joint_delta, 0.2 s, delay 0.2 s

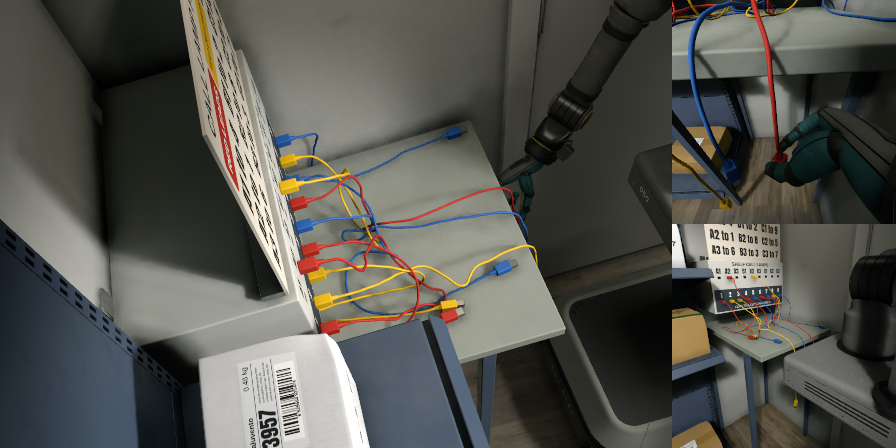R joints 92 71 27 113 61 25 -101, 335 -168 735, 17 68 -71, 92 -36 -13, 7, tips 13 26 105, 13 55 105, 5 37 62. Torso joints 578. Base. Camera 645 484 1883, 2 -55 -84, -96 23 -17

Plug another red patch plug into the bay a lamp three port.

R501501501500501498498493t500506498i501494498m500500500 B500500500
